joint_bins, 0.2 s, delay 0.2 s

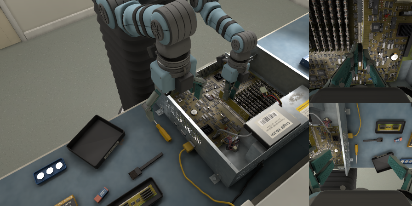R joints 70 0 45 0 -115 0, 551 -212 312, 0 0 -100, 0 -100 0, 120. L joints 36 -11 52 -4 -84 8, 480 97 65, 7 -10 -99, 1 -99 11, 9. Torso joints 488. Camera 826 -410 767, -54 29 -79, 54 84 -6

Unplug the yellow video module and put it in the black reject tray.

127 128 130 128 127 128 255 127 127 142 127 115 128 0 128
